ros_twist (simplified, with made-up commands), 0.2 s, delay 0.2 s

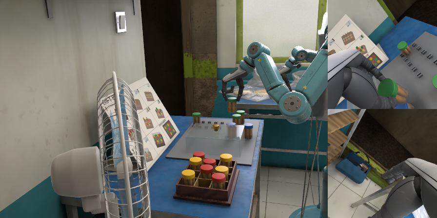R 316 -333 869, -6 0 -100, 100 0 -6, 96, tips 15 -12 123, 21 106 124, 4 106 125. L 459 209 954, 1 -1 -100, -100 -10 -1, 20, tips 15 -22 124, 15 -70 126, 6 -43 68. Base. Camera 160 1509 1300, 41 -87 -28, -91 -41 -6

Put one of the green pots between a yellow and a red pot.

right_twist: {linear: {x: 0.000, y: 0.000, z: 0.000}, angular: {x: 0.00, y: 0.00, z: 0.00}}
right_gripper: {position: 0.096}
right_thumb: {thumb_x: 0.000, thumb_y: 0.000, thumb_z: 0.000}
right_index: {index_x: 0.000, index_y: 0.000, index_z: 0.000}
right_middle: {middle_x: 0.000, middle_y: 0.000, middle_z: 0.000}
left_twist: {linear: {x: -0.017, y: 0.233, z: 0.048}, angular: {x: 0.00, y: 0.00, z: 0.36}}
left_gripper: {position: 0.006}
left_thumb: {thumb_x: 0.000, thumb_y: 0.000, thumb_z: 0.000}
left_index: {index_x: 0.000, index_y: 0.000, index_z: 0.000}
left_middle: {middle_x: 0.000, middle_y: 0.000, middle_z: -0.005}
cmd_vel: {linear: {x: 0.000, y: 0.000}, angular: {z: 0.00}}
